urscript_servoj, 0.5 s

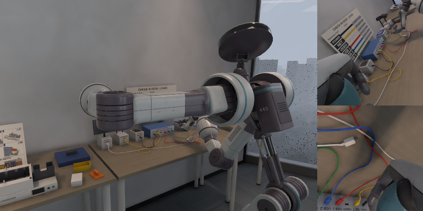R joints 41 -21 19 115 16 -94 172, 771 -154 944, 97 19 -15, -22 50 -84, 9, tips 21 37 154, 23 79 154, 9 54 93. L joints 91 93 -70 107 -57 52 130, 595 492 1086, 14 -10 -98, -60 78 -17, 9, tips 24 -38 133, 26 -80 135, 9 -54 93. Torso joints 482. Base. Camera -509 928 1425, 81 -56 -18, -57 -82 0
servoj([0.7227, -0.3587, 0.3324, 1.9990, 0.2718, -1.6363, 3.0057]) # right
rq_move(235) # right
set_thumb([0.021, 0.037, 0.154]) # right
set_index([0.023, 0.079, 0.154]) # right
set_middle([0.009, 0.054, 0.093]) # right
servoj([1.5920, 1.6199, -1.2142, 1.8625, -1.0008, 0.9112, 2.2602]) # left
rq_move(236) # left
set_thumb([0.024, -0.038, 0.133]) # left
set_index([0.026, -0.080, 0.135]) # left
set_middle([0.009, -0.054, 0.093]) # left
set_torso([0.482])
set_base([0.000, 0.000, 0.0000])

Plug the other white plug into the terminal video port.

servoj([0.7243, -0.3464, 0.3302, 1.9971, 0.2786, -1.6460, 3.0052]) # right
rq_move(236) # right
set_thumb([0.021, 0.037, 0.153]) # right
set_index([0.023, 0.080, 0.155]) # right
set_middle([0.008, 0.054, 0.093]) # right
servoj([1.5919, 1.6197, -1.2142, 1.8632, -1.0017, 0.9111, 2.2614]) # left
set_thumb([0.024, -0.037, 0.133]) # left
set_base([0.000, -0.007, 0.0001])
